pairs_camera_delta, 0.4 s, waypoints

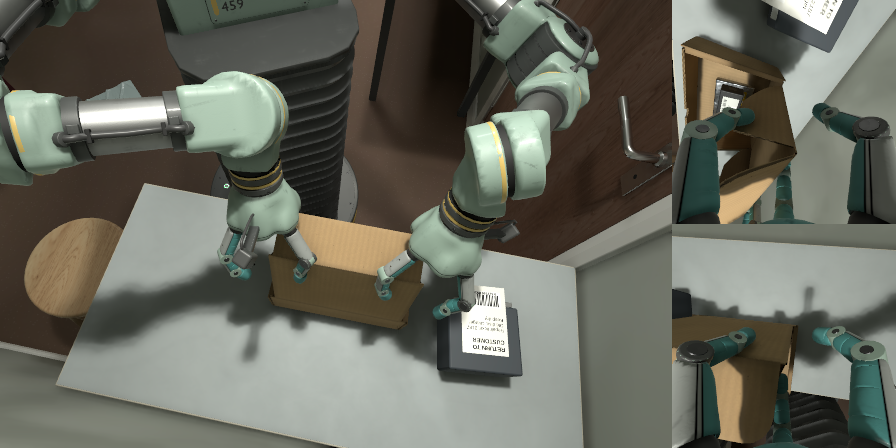R -89 53 566, 2 69 72, -82 -41 41, 72, tips 0 -44 146, 39 22 146, -39 18 146. L 113 91 557, -21 65 73, 70 62 -35, 72, tips 0 45 147, 34 -27 146, -38 -22 146. Base. Camera 1534, 4 -38 -92

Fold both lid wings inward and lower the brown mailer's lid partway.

R: position x=+5 y=-12 z=+45 rotation rx=+0.0 ry=+0.1 rz=+0.0 grip=+1 thumb thumb_x=+0 thumb_y=+0 thumb_z=+0 index index_x=+0 index_y=+0 index_z=+0 middle middle_x=+1 middle_y=+3 middle_z=+1 | L: position x=+4 y=-12 z=+45 rotation rx=+0.1 ry=-0.2 rz=+0.0 grip=+1 thumb thumb_x=+0 thumb_y=+0 thumb_z=+0 index index_x=+1 index_y=+0 index_z=+0 middle middle_x=+0 middle_y=+0 middle_z=+0 | base forward=+0 left=+0 turn_left=+0.0
